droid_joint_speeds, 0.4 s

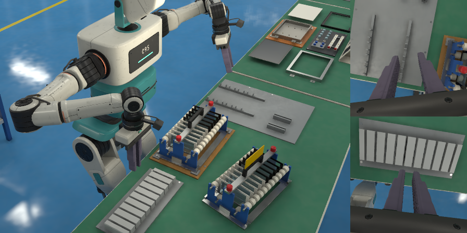R joints 124 81 -114 125 -80 95 -137, 340 -355 174, 0 0 -100, 0 -100 0, 15. L joints 99 76 -76 134 91 -101 75, 370 318 229, 28 9 -96, 31 -95 0, 37. Torso joints 353. Base. Camera 937 -1163 1116, -39 70 -60, 86 51 3

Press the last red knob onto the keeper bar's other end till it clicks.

[0.00, 0.00, 0.00, 0.00, 0.00, 0.00, 0.00, 0.88, 0.00, 0.04, 0.01, -0.01, 0.01, 0.01, -0.06, 0.71, 0.000, 0.000, 0.000, 0.000]
